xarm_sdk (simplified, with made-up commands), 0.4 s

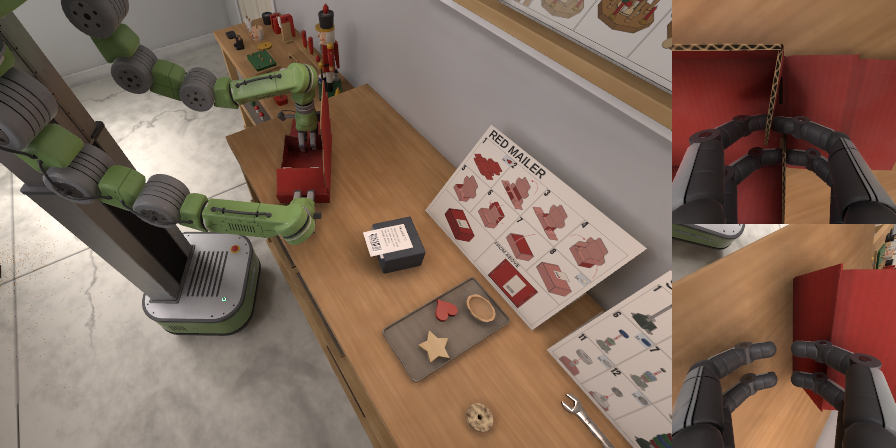R 566 -85 31, -1 70 -72, -1 72 70, 14, tips 19 -15 130, 18 15 131, -18 15 131, -18 -15 130. L 557 198 26, 1 0 -100, 2 100 0, 0, tips 19 -6 130, 18 -21 138, -18 -7 129, -18 8 128. Base. Camera 699 -711 870, -4 56 -82, 100 3 -4
right.set_servo_cartesian([566.1, -84.7, 30.6, 135.7, 0.1, -179.1])
right.set_gripper_position(93)
right.move_thumb(18.6, -14.7, 130.3)
right.move_index(18.4, 15.0, 130.9)
right.move_middle(-18.4, 14.8, 130.5)
right.move_ring(-18.4, -15.4, 130.4)
left.set_servo_cartesian([556.7, 198.3, 25.6, -179.8, 0.8, 179.0])
left.set_gripper_position(0)
left.move_thumb(19.4, -6.3, 130.4)
left.move_index(18.4, -20.5, 138.0)
left.move_middle(-18.4, -6.8, 129.1)
left.move_ring(-18.4, 8.2, 128.2)
base.move(0.0, 0.0, 0.0)

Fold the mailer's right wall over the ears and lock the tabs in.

right.set_servo_cartesian([566.7, -71.7, 64.1, 137.6, -0.1, -179.2])
right.set_gripper_position(342)
right.move_thumb(18.6, -31.1, 131.3)
right.move_index(18.4, 36.6, 129.7)
right.move_middle(-18.4, 36.9, 130.4)
right.move_ring(-18.4, -31.1, 130.5)
left.set_servo_cartesian([552.8, 197.1, 8.9, -179.9, -0.3, 178.9])
left.move_thumb(19.2, -19.3, 119.2)
left.move_index(18.4, 2.4, 130.0)
left.move_middle(-18.4, 17.7, 111.4)
left.move_ring(-18.4, -16.2, 112.4)
